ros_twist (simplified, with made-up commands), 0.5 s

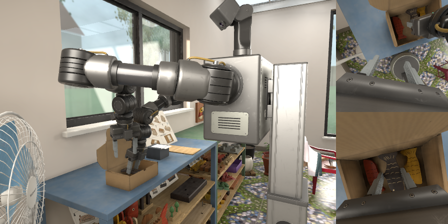R 572 30 51, 32 -1 -95, 0 -100 1, 47. L 473 184 191, 14 -14 -98, -51 -86 5, 69. Base. Camera -152 871 447, 52 -85 -10, -86 -52 -1

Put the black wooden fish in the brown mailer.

right_twist: {linear: {x: 0.004, y: 0.001, z: -0.045}, angular: {x: 0.00, y: -0.01, z: 0.00}}
right_gripper: {position: 0.062}
left_twist: {linear: {x: 0.000, y: 0.000, z: 0.000}, angular: {x: 0.00, y: 0.00, z: 0.00}}
left_gripper: {position: 0.069}
cmd_vel: {linear: {x: 0.000, y: 0.000}, angular: {z: 0.000}}
